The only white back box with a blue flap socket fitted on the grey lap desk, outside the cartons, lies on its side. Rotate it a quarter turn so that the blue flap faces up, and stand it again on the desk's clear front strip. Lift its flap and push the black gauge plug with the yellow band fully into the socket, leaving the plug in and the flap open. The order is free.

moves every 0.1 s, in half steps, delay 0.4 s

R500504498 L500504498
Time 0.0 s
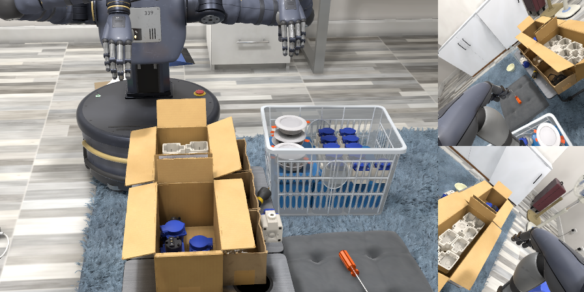C530 R437655620500600500507500400096t515488623i521606624m504606625r487607622l472604602e356623649 L548659671500600500493500600096t515512623i521394624m504394625r487393622l472396602e571664751

hold
Li501500500r500511501l500502501
R499504494 L499502494i502500500m501500500r500542494l502524507
L501502494i502500500m502500500r502563467l506554496
R501502496 Lr503549448l507560468
Ll504536455
Ll501509466
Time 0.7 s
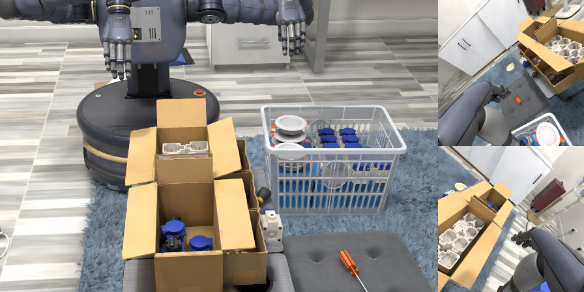C530 R437655621500600500507500400096t515488623i521606624m504606625r487607622l472604602e356623649 L548659672500600500493500600096t515512623i522395624m504394625r487402622l472398604e571664752

Ll500500487
Lr500499495l501499494
hold
Ri501500500r500489501l500498501 L498502500l500500498
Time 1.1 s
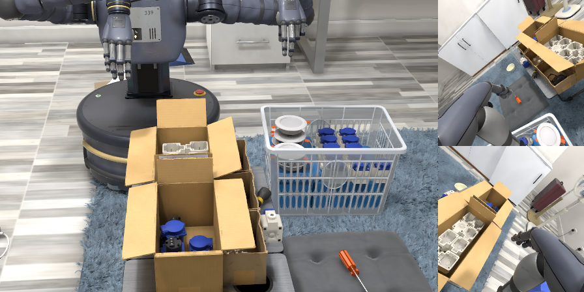C530 R437655620500600500507500400096t515488623i521606624m504606625r487607622l472604602e356623649 L548659671500600500493500600096t515512623i523394624m506394625r490461571l478462565e571663752

Ri502500500m501500500r500458494l502476507 Ll500500499
Ri502500500m502500500r502437467l506446496
Rm502500500r503452448l507440467 L500504498
Rl505464455
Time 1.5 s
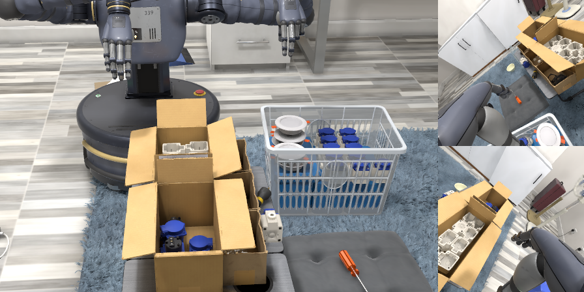C530 R437655620500600500507500400096t515488623i521606624m504606625r487604622l472604603e356623649 L548659671500600500493500600096t515512623i523394624m506394625r490460566l479461560e571663752

Rl501491466
Rl500501485
Rr500500498l500501496
R500504500r500500496l500501498
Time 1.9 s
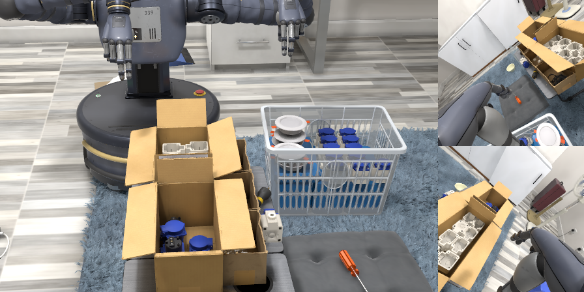C530 R437655620500600500507500400096t515488623i523606624m506606625r490540574l479537575e356623649 L548659672500600500493500600096t515512623i523394624m506394625r490460566l479461559e571663752

R504508503504500497500r500500498
R511514511509498493500r500500498
R519518521514498488500e498496502
R528520530520500483500e498496502
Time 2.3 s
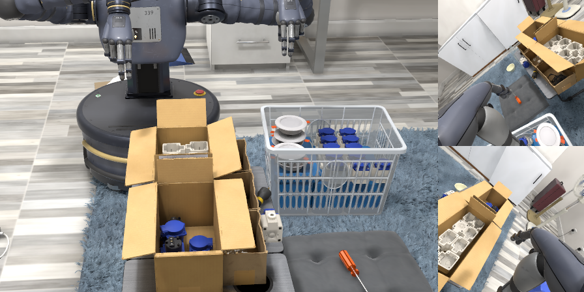C530 R437655620500600500507500400096t515488623i523606624m506606625r490540569l479539561e356623649 L548659672500600500493500600096t515512623i523394624m506394625r490460566l479461559e571663752

R535522539527500477500r500500499e498502500
R540524550534500474500e496504499
R544522560540502469500e496506499
R549516571547506466500e496508499
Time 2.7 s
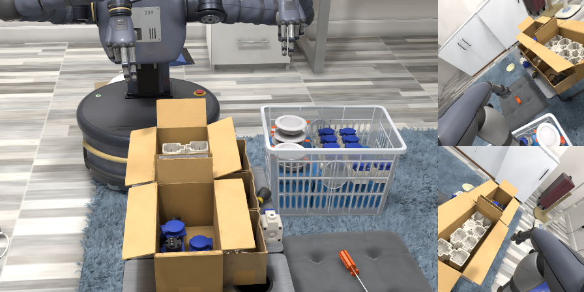C530 R441658624507599508508507401096t515488623i523606624m506606625r490540567l478539560e355624649 L548659671500600500493500600096t515512623i523394624m506394625r490460566l479461559e571663752

R552506580553508465500e496508499
R553494584561512464500e494508499
R553480584569518463500e496514497
R551466583577522464500e494518497
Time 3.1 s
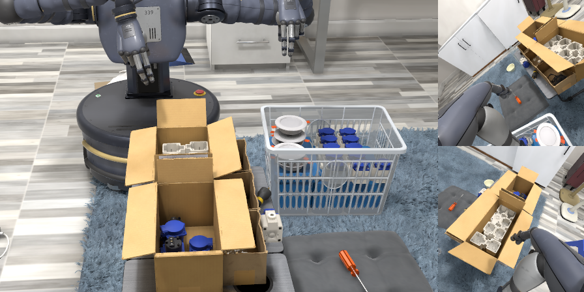C530 R452662640531587538511536408096t515488623i523606624m506606625r490540566l478539560e355627648 L548659671500600500493500600096t515512623i523394624m506394625r490460566l479461559e571663752

R548452577585524467500e494512499
R544438564591528470500e494514499
R540428546596532474500e492516499
R535424527600534479500e492518499
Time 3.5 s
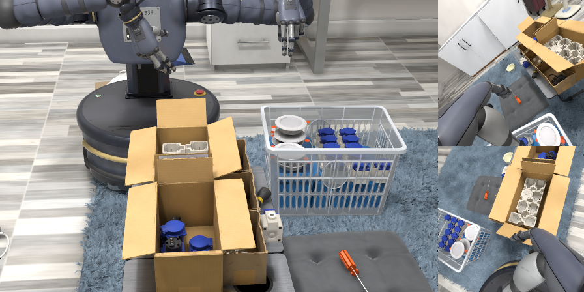C530 R465656660557547567516574435096t515488623i523606624m506606625r490540566l478539560e354631648 L548659671500600500493500600096t515512623i523394624m506394625r490460566l479461559e571663752

R529424506605534484500e492520499
R524428485608534490500e492520499
R521440464610534494500e494518499
R517456450609532498500e494518499
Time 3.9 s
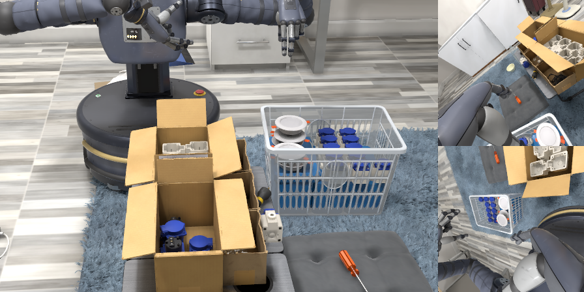C530 R475637671577484562524597494096t515488623i523606624m506606625r490540566l478539560e352634647 L548659672500600500493500600096t515512623i523394624m506394625r490460566l479461559e571663752

R512474437609532502500e496518499
R507492430608530506500e492516501
R503512430604528508500
R501530434599526511500
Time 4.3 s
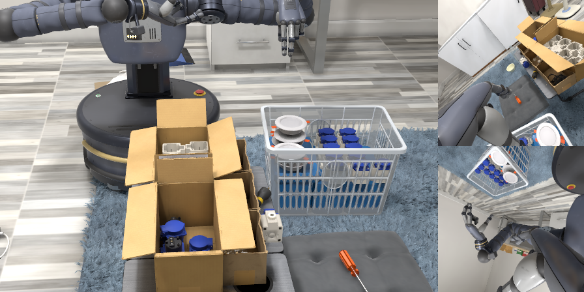C530 R480622663586450510536572560096t515488623i523606624m506606625r490540566l478539560e351639647 L548659672500600500493500600096t515512623i523394624m506394625r490460566l479461559e571663752

R498542441593524512500
R496552451587522514500
R495560461581520513500
R492562471573518514500e496510501
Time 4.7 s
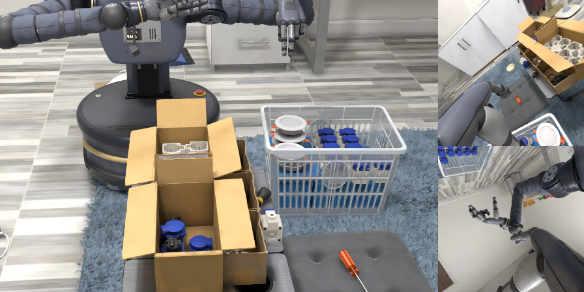C530 R481624646585471456550513586096t515488623i523606624m506606625r490540566l478539560e350644647 L548659671500600500493500600096t515512623i523394624m506394625r490460566l479461559e571663751

R490560481565516515500
R491554489555514513500
R491548493547512510500
R491540495539508509500
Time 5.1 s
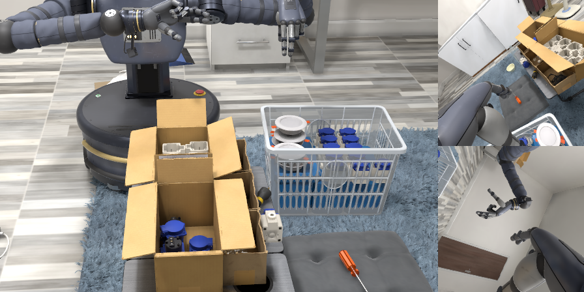C530 R480638636577515438563468571096t515488623i523606624m506606625r490540566l478539560e349648647 L548659672500600500493500600096t515512623i523394624m506394625r490460566l479461559e571663751

R492532497529506508500e498498500
R496522499517506506500e500502500
R498514500510502503500
hold
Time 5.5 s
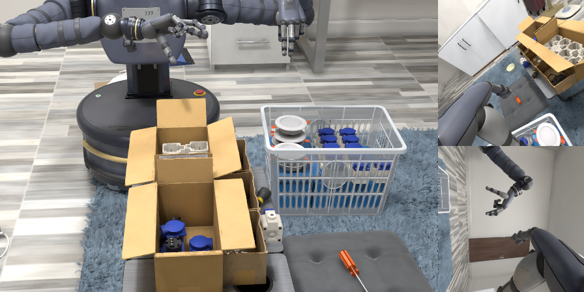C530 R478649635569544443572452549096t515488623i523606624m506606625r490540566l478539560e348649647 L548659671500600500493500600096t515512623i523394624m506394625r490460566l479461559e571663751

hold
hold
hold
hold
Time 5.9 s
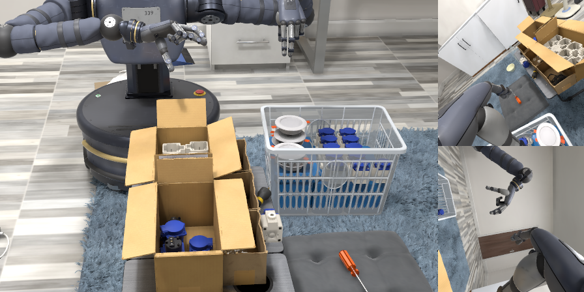C530 R477652635566551446575450543096t515488623i523606624m506606625r490540566l478539560e348650647 L548659672500600500493500600096t515512623i523394624m506394625r490460566l479461559e571663751

R500504498
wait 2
R500504498
hold
L504504497500498502500
L511506495499494504500
L515508494501492506500
L519512492501490510500e499512494
L524514489498486512500e497522492
L530518486498484514500e497524494
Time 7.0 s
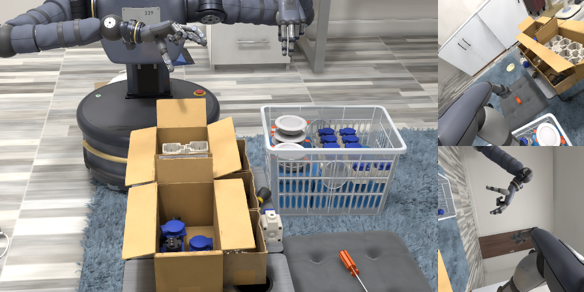C530 R477653635566551445575450543096t515488623i523606624m506606625r490540566l478539560e348650647 L549659671499600500492500600096t515512623i523394624m506394625r490460566l479461559e571664752

L532522484500482514500e497522492
L537528483502478518500e496526487
L539534479501478520500e494530485
L538540475501478520500e494532481
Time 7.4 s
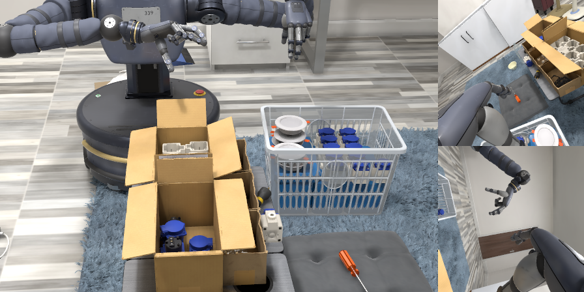C530 R477652635566551445575450543096t515488623i523606624m506606625r490540566l478539560e348650647 L553661669491600499483500598096t515512623i523394624m506394625r490460566l479461559e570668751

L536546470503476523500e493536477
L533550466505476523500e492538469
L529558462505478523500e491536464
L524564455507478525500e489538460
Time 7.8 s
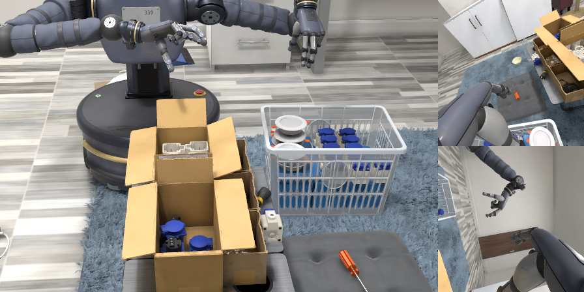C530 R477652635566551445575450544096t515488623i523606624m506606625r490540566l478539560e348650647 L560666666479598497470496595096t515512623i523394624m506394625r490460566l479461559e569673749

L515568448509478523500e488536454
L506570442511480522500e489532448
L498570437512482520500e488528442
L489568432514484518500e484526437
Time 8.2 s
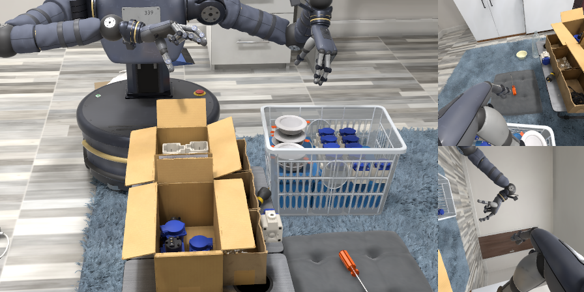C530 R477653635566551445575450543096t515488623i523606624m506606625r490540566l478539560e348650647 L567679658460592495454484587096t515512623i523394624m506394625r490460566l479461559e566684741

L479566429514488516500e483520431
L472562426515490512500e483514429
L466556423517490506500e483508427
L462548422518490502500e482500425
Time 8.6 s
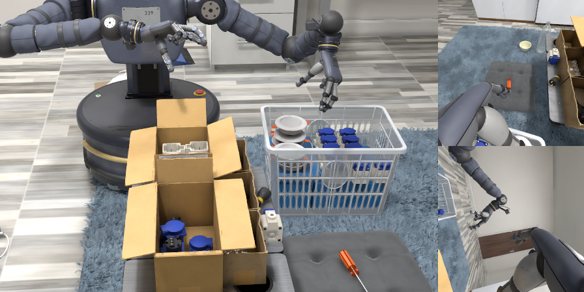C530 R477653635566551445575450543096t515488623i523606624m506606625r490540566l478539560e348650647 L567693644445584496445468577096t515512623i523394624m506394625r490460566l479461559e563691728

L460540424516492500500e480494425
L459530428515494496500e481486429
L459522430513496490500e481480431
L463514433512496487500e481474433
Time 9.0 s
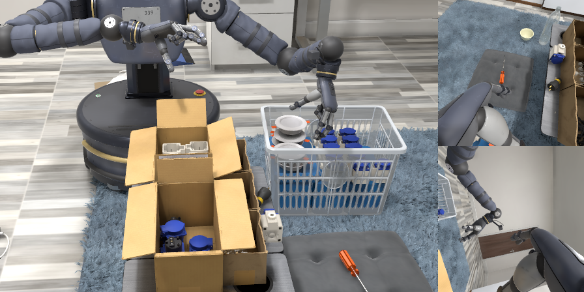C530 R477653635566551445575450543096t515488623i523606624m506606625r490540566l478539560e348650647 L562704630439579502444455569096t515512623i523394624m506394625r490460566l479461559e560693716

L468508437510494485500e482470437
L473500444508494483500e483466443
L477494448509494481500e483464449
L482490453507494481500e482462451
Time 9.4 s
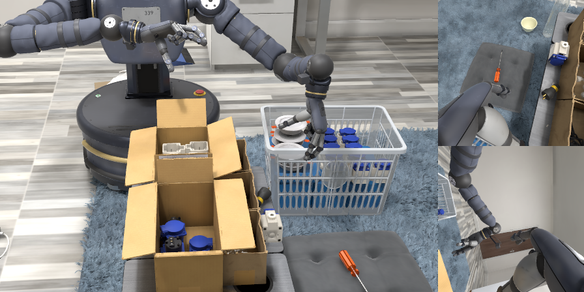C530 R477653635566551445575450543096t515488623i523606624m506606625r490540566l478539560e348650647 L553711614441580509439449561096t515512623i523394624m506394625r490460566l479461559e555691699

L489486458505494480500e485462458
L493482463502494482500e487464464
L496482467500494482500e490466470
L497482473500496484500e491468475
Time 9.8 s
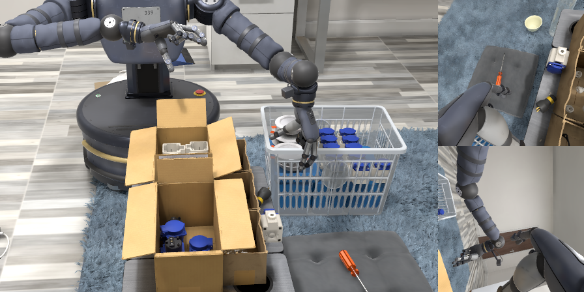C530 R477653635566551445575450543096t515488623i523606624m506606625r490540566l478539560e348650647 L546710600453587513429454553096t515512623i523394624m506394625r490460566l479461559e549682683

L501484480502496486500e492472481
L502488484501496490500e494478487
L502492486499498492500e496482487
L501496490
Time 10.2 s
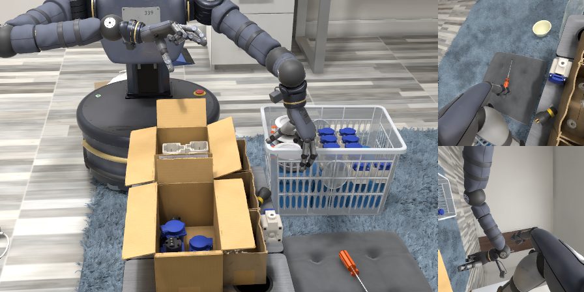C530 R477653635566551445575450543096t515488623i523606624m506606625r490540566l478539560e348650647 L545707593463592513422462550096t515512623i523394624m506394625r490460566l479461559e547676677

L501500496500498498500
hold
hold
hold
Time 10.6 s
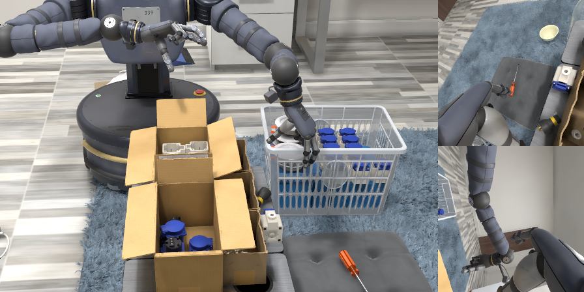C530 R477653635566551445575450544096t515488623i523606624m506606625r490540566l478539560e348650647 L546703589472595513418469548096t515512623i523394624m506394625r490460566l479461559e545672673

hold
L502504498
L502506498
L500506498
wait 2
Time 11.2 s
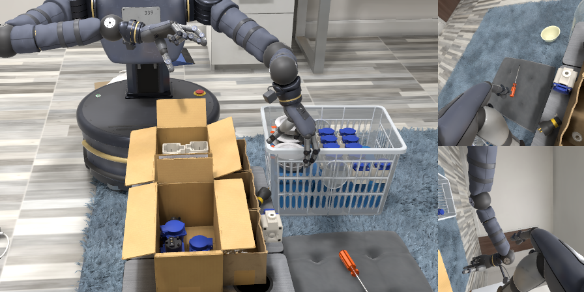C530 R477653635566551445575450543096t515488623i523606624m506606625r490540566l478539560e348650647 L546703589472595513417469547096t515512623i523394624m506394625r490460566l479461559e545672673

Rt500501500i500498501m500499500 L498506498t500499500i500502501m500501500
Rt500509501i500488501m500491500 L492518499t500491501i500512501m500509500
Rt500512501i500486501m500488500 L486534502t500488501i500514501m500512500
Rt500514501i501489500m500488500 L479548503t500486501i501511500m500512500
Rt500510500i501490499m500488500 L475556503t500489500i501510500m500512500
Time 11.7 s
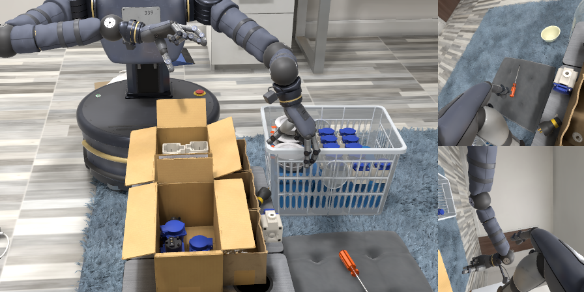C530 R477653635566551445575450543096t515488623i523605624m506606625r490540566l478539560e348650647 L546703589472595513417469547096t515512623i523395624m506394625r490460566l479461559e545672673

Rt500508500i500489500m500488500 L473560505t500489500i500511500m500512500
Rt500509500i500489500m500488500 L473560505500502500500t500487500i500511500m500512500
Rt500510500i500495500m500495500 L473560505t500488500i500509500m500512500
Rt500504500i500497500m500495500 L473558503t501486499i499506499m500506499r500500499
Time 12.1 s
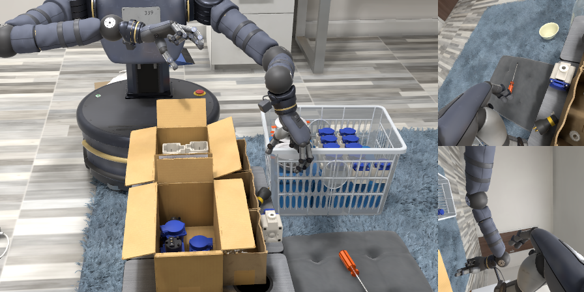C530 R477653635566551445575450543071t515504625i524588625m506591625r490540566l478539560e348650647 L542712590472595513417469547070t515496625i524411626m506409625r490460566l479461559e544677674

Rt500503500 L480548501t500501500i500503500m500502500r499500500
Rt500504500i500497500 L486534502t500495499i500505499m500505499r499500500
Rt501521496i499489498m500490497r500501498l501500498 L492518501t502476493i499514497m500514496r500499498l500499498
Rt500506499i500497499m500496499r500501500l501500499 Lt500493499i500503499m500503499r501500500l500499500
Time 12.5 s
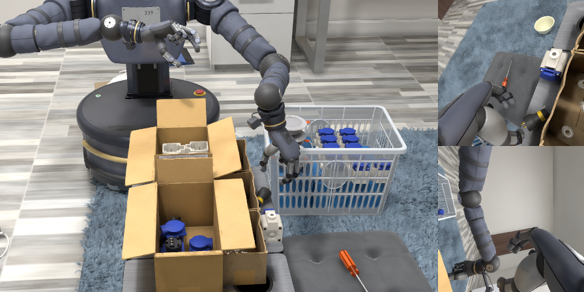C530 R477653635566551445575450543051t515514624i524579625m506580625r490540566l478539560e348650647 L536725591472595513417470548042t515481624i524424625m506424625r490460566l479461559e542683676

Rt500495501i500504501m500502501r500500501 Lt499509502i500494501m500495502l500500501
Rl500500501 Li501491502
Rt500494501
L500508500t500503500
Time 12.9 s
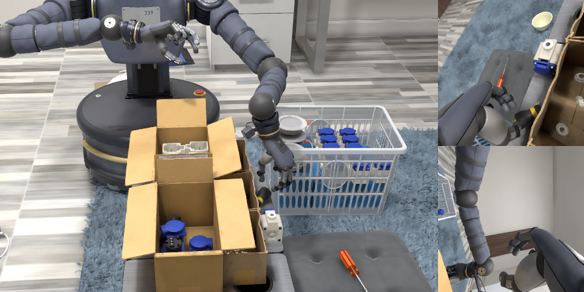C530 R477653635566551445575450544030t516527623i523571624m506572624r490541565l479539559e348650647 L534729592472595513417469547017t516465621i523434623m506433623r490460565l479460558e541686677

L498526502
L496540501500498500500
L496530501e503502504
hold
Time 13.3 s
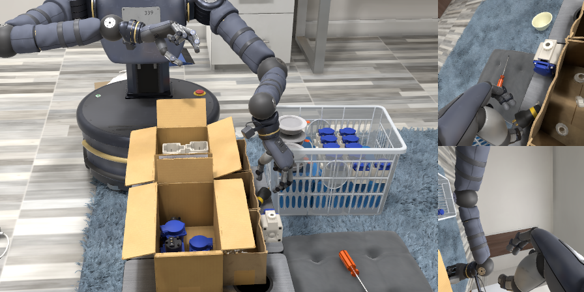C530 R477653635566551445575450544046t515517625i524577626m506577626r490540566l479539560e348650647 L534729592472595513417469548041t515481625i524425625m506425625r491460566l478461559e541686677

hold
hold
L498512500
L496520501
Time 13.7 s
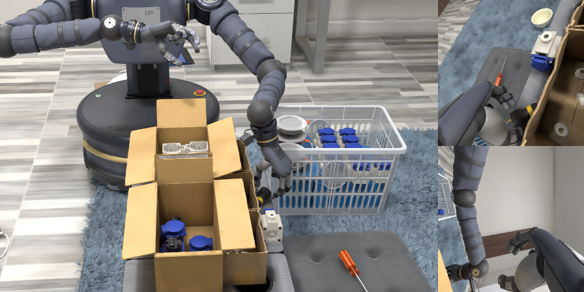C530 R477653635566551445575450544046t515516625i524577626m506577626r490540566l479539560e348650647 L533734592472595512417470547041t515481624i524425625m506425625r491460566l478461559e541687677

L496522501
L496516499
L498514500
L498514500
hold
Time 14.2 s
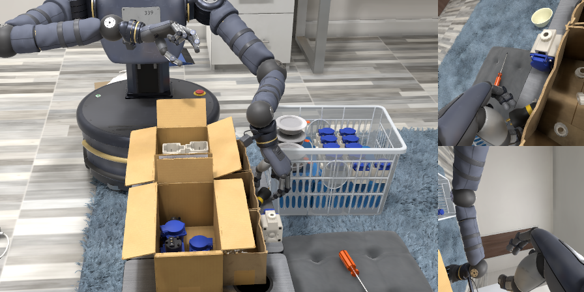C530 R477653635566551445575450543046t515516625i524577626m506577626r490540566l479539560e348650647 L532737592472595513417469547041t515481624i524425625m506425625r491460566l478461559e540688678

hold
hold
Lt500495500i500505500m500505500
hold
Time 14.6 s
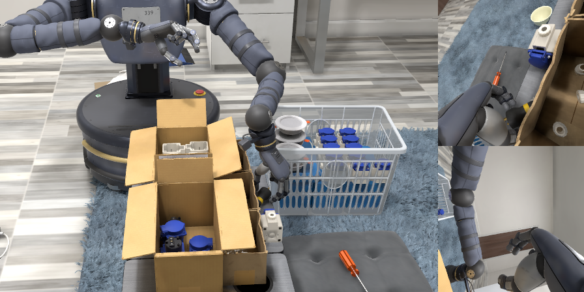C530 R477653635566551445575450544046t515516625i524577626m506577626r490540566l479539560e348650647 L532739593472595512417470547041t515481624i524425625m506425625r491460566l478461559e540689678

Lt500495500i500505500m500505500
Lt500501500i500505500
Lt500501500i500505500m501500500
Lt501493499i499502500m500503499
Lt501485497i499503499m500506498r499500498l501500498
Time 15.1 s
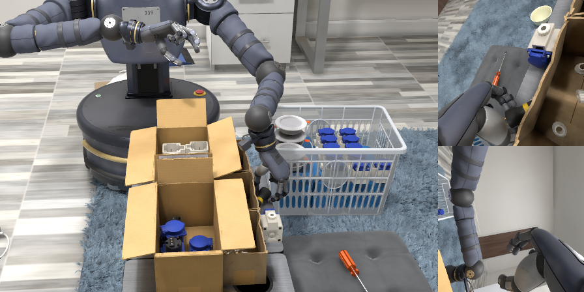C530 R477653635566551445575450544046t515516625i524577626m506577626r490540566l479539560e348650647 L532739593472595512417470547034t515478624i524429625m506429626r491460566l478461559e540689678

Lr500500497
R501504494504500499500 L502498500i500505498r500500497l501500497
R500508486510496497500 L504490501t501487497i499507498m500508497r500500497
R499512480519492496500 L510472499r500500497l501500498
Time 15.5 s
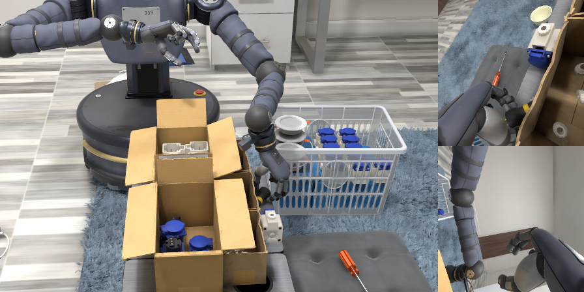C530 R477653635566551445575450543046t515516625i524577626m506577626r490540566l479539560e348650647 L532739593472595512417470547032t515479625i524432626m506430626r491460566l478461559e540689678

R499512474525490495500 L516446498m500508498r500500497l500500498
R502512470529488494500 L516426502500502502500t500486497r500500497l500500498
R499510464529490494500 L509418509497508506500t500485497i499508499l500500498
R495508459529492494500 L494424517492514511500t500483496i499508498m499509497r500499498l500499498
